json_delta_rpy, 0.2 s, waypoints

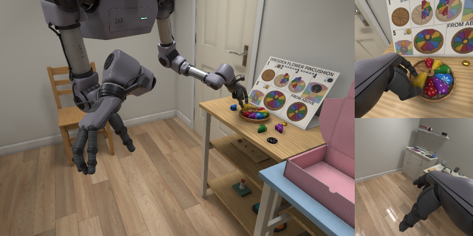R 340 -370 254, 34 -12 -93, -6 -99 10, 96, tips 15 -12 123, 26 105 124, 5 106 125, -16 106 122, -40 102 103. L 356 496 70, 37 -8 -92, -1 -100 8, 15, tips 15 -25 124, 22 -66 125, 5 -45 63, -12 -42 56, -28 -40 51. Base. Camera 706 -634 566, -51 73 -45, 83 56 -1

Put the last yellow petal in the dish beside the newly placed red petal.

{"left": {"position": {"x": 0.0, "y": 0.0, "z": -11.4}, "rotation": {"roll": 0.0, "pitch": 0.0, "yaw": -0.4}, "grip": 0.00, "thumb": {"thumb_x": 2.3, "thumb_y": -11.1, "thumb_z": -2.7}, "index": {"index_x": -0.9, "index_y": 10.3, "index_z": -3.3}, "middle": {"middle_x": 0.0, "middle_y": -0.1, "middle_z": 0.0}, "ring": {"ring_x": 0.1, "ring_y": 0.0, "ring_z": -0.1}, "little": {"little_x": 0.3, "little_y": 0.4, "little_z": 0.3}}, "base": {"forward": -0.1, "left": -0.1, "turn_left": 0.0}}
